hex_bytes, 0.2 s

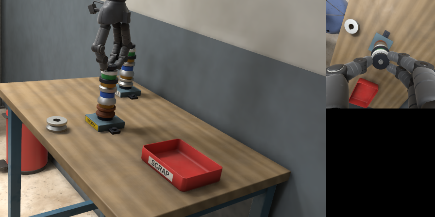R -114 298 1131, 0 100 0, 49 0 87, 30, tips 0 -29 176, 15 24 177, -15 24 178. Camera 497, 5 35 94, 99 -14 0

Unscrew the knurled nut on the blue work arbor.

7FD8067FE802806363E7680083C7EE8007CA7F58007CF7F6
